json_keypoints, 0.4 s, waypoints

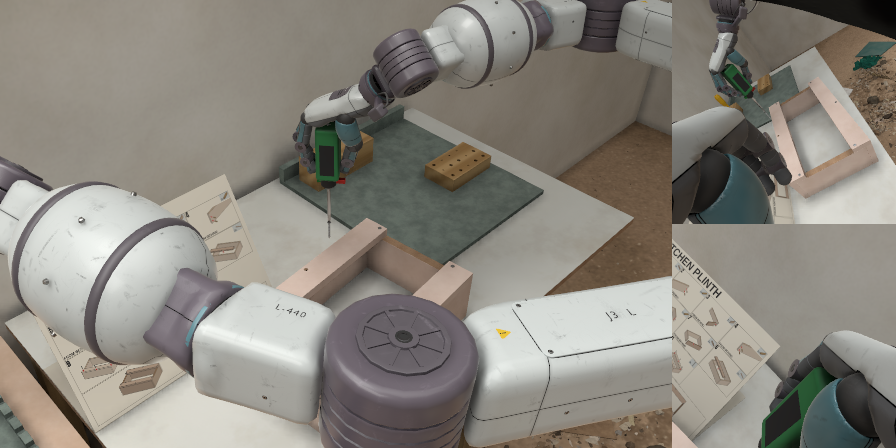R 765 -8 332, 5 2 -100, 99 10 5, 33, tips 8 31 151, 35 81 154, 11 89 155. L 749 475 406, 0 0 -100, 8 100 0, 51, tips 21 -22 153, 30 -93 155, 6 -93 155. Base. Camera 189 902 1078, 40 -66 -63, -85 -52 0
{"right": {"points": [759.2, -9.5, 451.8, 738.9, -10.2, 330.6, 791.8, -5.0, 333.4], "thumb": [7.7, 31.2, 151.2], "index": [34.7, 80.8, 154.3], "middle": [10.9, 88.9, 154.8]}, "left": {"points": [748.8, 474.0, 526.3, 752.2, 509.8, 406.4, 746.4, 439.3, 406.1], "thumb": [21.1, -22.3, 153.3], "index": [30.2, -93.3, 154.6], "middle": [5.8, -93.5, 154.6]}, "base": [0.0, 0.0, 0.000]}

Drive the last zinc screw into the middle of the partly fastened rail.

{"right": {"points": [766.2, 54.4, 435.4, 754.1, 54.5, 314.6, 791.6, 58.2, 316.7], "thumb": [17.7, 70.6, 137.9], "index": [31.8, 63.1, 148.3], "middle": [8.4, 66.4, 146.7]}, "left": {"points": [748.5, 473.7, 526.7, 751.9, 509.6, 406.8, 746.1, 438.8, 406.5], "thumb": [21.2, -22.3, 153.3], "index": [30.4, -93.3, 154.8], "middle": [5.3, -93.2, 154.6]}}
